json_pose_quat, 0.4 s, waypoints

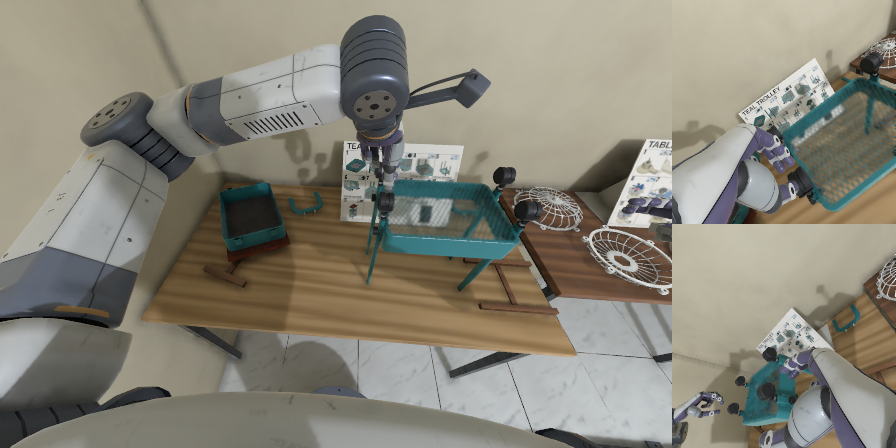R 425 -524 401, 0 100 0, 94 0 -34, 79, tips 15 0 124, 24 93 125, 6 94 126, -10 40 66, -22 39 60. L 481 -68 407, -9 -15 -98, -99 13 7, 17, tips 15 -31 124, 23 -63 125, 6 -62 125, -10 -40 66, -22 -39 59. Base. Head 5 49. Camera 127 6 679, 65 5 -76, 8 -100 0
{"right": {"position": [0.425, -0.524, 0.401], "rotation": [0.580, -0.578, -0.406, -0.407], "gripper": 0.079, "thumb": [0.015, 0.000, 0.124], "index": [0.024, 0.093, 0.125], "middle": [0.006, 0.094, 0.126], "ring": [-0.010, 0.040, 0.066], "little": [-0.022, 0.039, 0.060]}, "left": {"position": [0.481, -0.068, 0.407], "rotation": [0.084, 0.658, -0.748, 0.027], "gripper": 0.017, "thumb": [0.015, -0.031, 0.124], "index": [0.023, -0.063, 0.125], "middle": [0.006, -0.062, 0.125], "ring": [-0.010, -0.040, 0.066], "little": [-0.022, -0.039, 0.059]}, "base": [0.000, 0.000, 0.000], "head": [0.082, 0.859]}

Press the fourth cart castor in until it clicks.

{"right": {"thumb": [0.015, -0.001, 0.124], "index": [0.024, 0.094, 0.125], "little": [-0.021, 0.039, 0.060]}, "left": {"position": [0.481, -0.070, 0.402], "rotation": [0.004, 0.705, -0.709, 0.001], "index": [0.023, -0.062, 0.126], "middle": [0.006, -0.063, 0.126], "ring": [-0.010, -0.040, 0.067], "little": [-0.021, -0.039, 0.059]}, "head": [0.083, 0.859]}
